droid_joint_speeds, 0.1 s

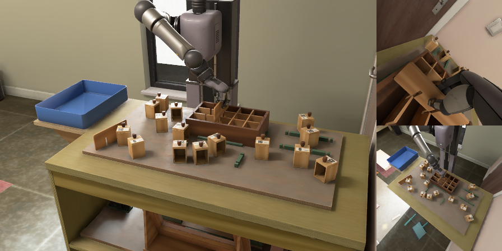R joints 118 -4 55 90 -28 -19 -34, 406 232 124, -1 7 -100, 6 100 7, 1, tips 12 30 104, 21 44 105, 5 45 106, -9 35 48. Torso joints 765. Base. Camera 1660 656 721, -81 -37 -46, -40 92 -3

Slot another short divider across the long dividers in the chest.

[0.04, -0.01, -0.02, 0.05, -0.01, 0.07, 0.01, 1.00, 0.000, 0.000, 0.000, 0.000, 0.000, 0.000, 0.000, 0.000, 0.000, 0.000, 0.000, 0.000, 0.000, 0.000, 0.000, 0.00]
